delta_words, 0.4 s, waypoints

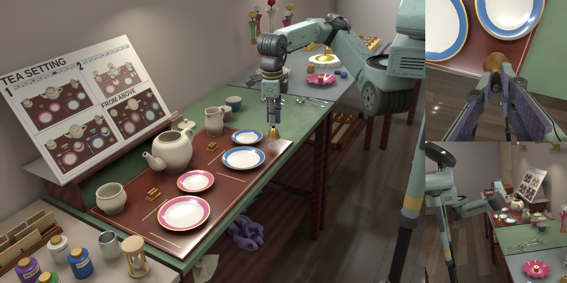R 150 532 1070, 0 100 0, 34 0 94, 11. Base. Camera 643, -4 49 87, 100 9 0

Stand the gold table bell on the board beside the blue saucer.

R right 1 down 8 tipaway 0 close 11 B500500500
